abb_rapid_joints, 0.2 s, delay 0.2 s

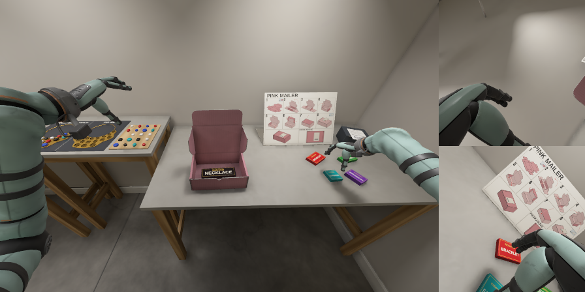R joints 48 70 -25 67 95 -70 15, 611 -504 108, 0 1 -100, 100 6 0, 81, tips 13 -9 103, 17 88 104, 3 88 106. L joints 50 43 12 123 69 -93 45, 561 254 382, 68 -19 -71, -68 19 -71, 81, tips 13 10 103, 18 -89 104, 3 -89 105. Torso joints 210. Base. Camera 173 -3 544, 78 -2 -62, -2 -100 0
T_ROB_R: MoveAbsJ [47.9,70.0,-24.5,66.6,95.2,-69.6,14.7], vmax, fine, tool0;
T_ROB_R: g_MoveTo 80.6;
T_ROB_R: Set_thumb [13.0,-9.3,103.5];
T_ROB_R: Set_index [17.5,88.3,104.3];
T_ROB_R: Set_middle [3.1,88.0,105.6];
T_ROB_L: MoveAbsJ [49.8,43.0,11.7,123.1,69.3,-92.6,45.0], vmax, fine, tool0;
T_ROB_L: g_MoveTo 80.6;
T_ROB_L: Set_thumb [13.4,10.3,103.3];
T_ROB_L: Set_index [17.9,-89.0,104.3];
T_ROB_L: Set_middle [3.3,-89.1,105.4];
Set_torso [210.1];
Set_base [0.0,0.0,0.0];

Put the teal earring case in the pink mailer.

T_ROB_R: MoveAbsJ [49.9,67.0,-22.7,53.3,97.5,-68.6,1.4], vmax, fine, tool0;
T_ROB_R: Set_thumb [13.1,-9.3,103.5];
T_ROB_R: Set_index [17.4,87.4,104.4];
T_ROB_L: MoveAbsJ [49.8,43.0,11.8,123.1,69.3,-92.7,45.0], vmax, fine, tool0;
T_ROB_L: Set_thumb [13.2,9.7,103.6];
T_ROB_L: Set_index [18.4,-90.4,103.9];
T_ROB_L: Set_middle [3.3,-89.0,105.4];
